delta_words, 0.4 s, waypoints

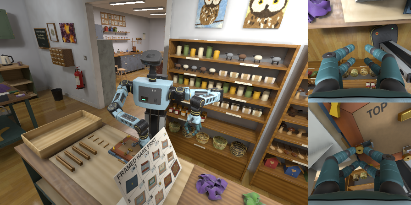R -23 722 759, 16 98 11, -56 0 83, 14, tips 19 -15 130, 19 15 130, -19 5 127, -19 -7 128. L 276 575 793, 0 100 0, -82 0 58, 21, tips 18 19 131, 19 -19 131, -19 -19 131, -19 19 131. Base. Camera 787, 2 42 91, 100 -4 0

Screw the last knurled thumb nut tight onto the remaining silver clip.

R right 1 down 2 near 18 cw 64 tipright 1 close 14t500510496i500486494m500495498r500506497 L right 0 tipaway 0 close 1t500500500i500500500m500500500r500500500 B500500500
